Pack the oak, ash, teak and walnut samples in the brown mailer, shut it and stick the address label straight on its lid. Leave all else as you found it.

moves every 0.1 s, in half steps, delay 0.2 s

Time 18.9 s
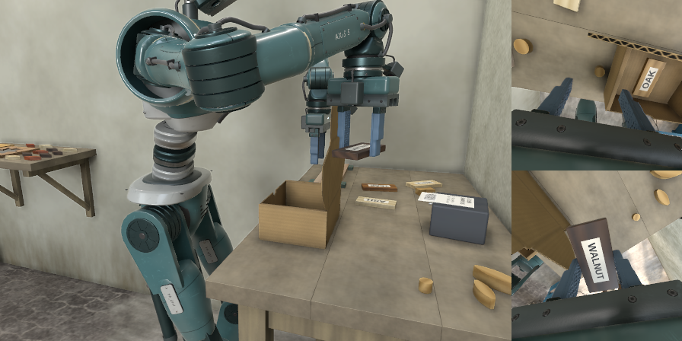C513 R543527407501600500571500430048e490494360 L544550496500600500464500407072e547459558

R414450534502546502500e470458488 L590486564500504498500e478520562
R418478548502550502500e481468493 L592500540502504500500e498536529
R430506560502552502500e502486502 L593514513502504500500
R448536574502552502500e528498510 L593532485502504500500
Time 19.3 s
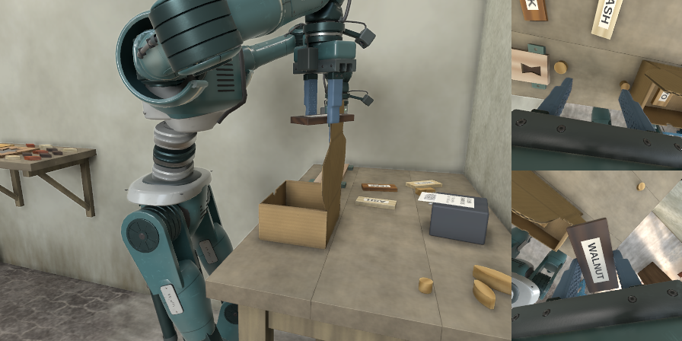C513 R524514414501600499544499410048e482482356 L563546512500600499461499408072e541463578

R465558582502550502500 L588548466502506498500
R483570581502546502500 L576562451500506498500
R499576579502542500500 L563570447500506498500
R515580579502538500500 L542560456
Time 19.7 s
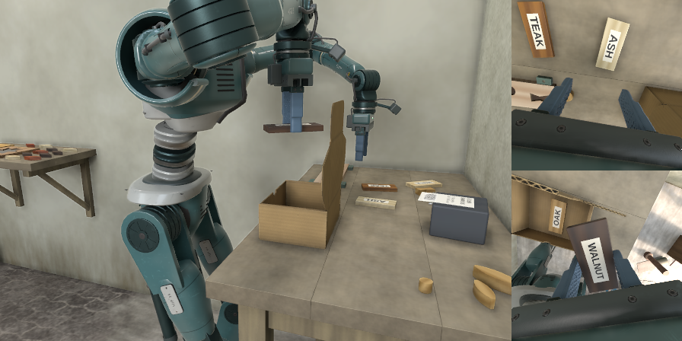C513 R516523428500600499513499401048e487482358 L579554508499600500459500409072e546468570

R523584578500536500500 L524542470
R530580573500532500500 L512520484
R536574568502528498500
R539572563502526498500
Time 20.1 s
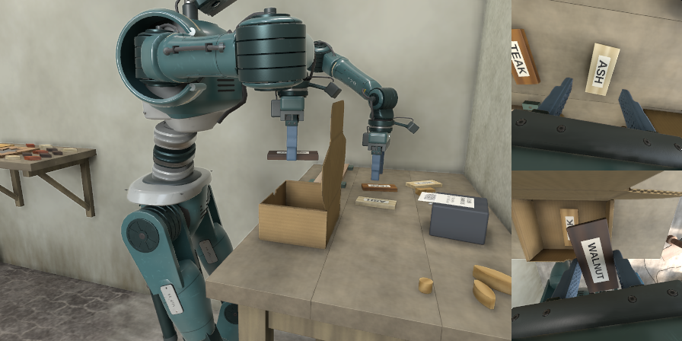C513 R520542446499600499483499401048e508491372 L587565500500600501457500410072e552478557

R540568557500524498500
R532552544500518500500
R520532528502510500500
R510514511
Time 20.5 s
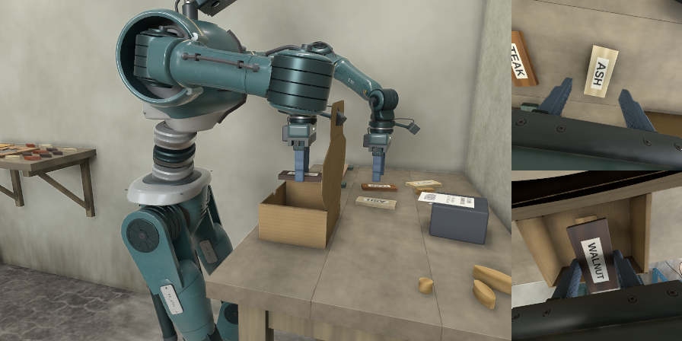C513 R526554457500600499468499405048e515498381 L587565500500600500457500410072e552478557

hold
hold
hold
R500516500e500502502 L498518498
R500536500e498512500 L497538496
